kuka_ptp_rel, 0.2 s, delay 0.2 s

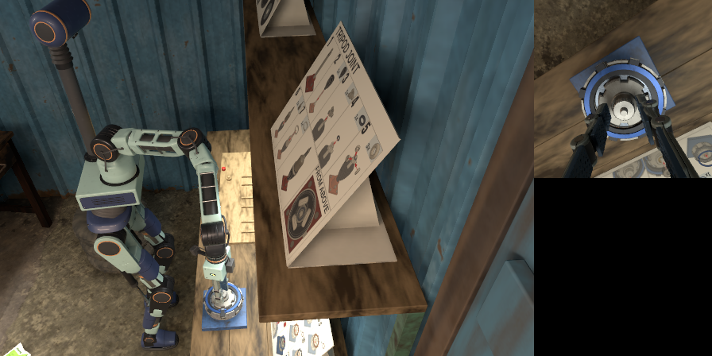R joints 22 77 -70 71 -109 -76 111, 381 -507 913, 0 0 -100, 35 94 0, 39. Torso joints 420. Base. Camera 434 -1378 2135, 9 75 -65, 99 -14 -2

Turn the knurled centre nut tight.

PTP_REL {A1 0.80, A2 -1.49, A3 2.40, A4 -0.10, A5 -2.35, A6 1.30, A7 -23.23}
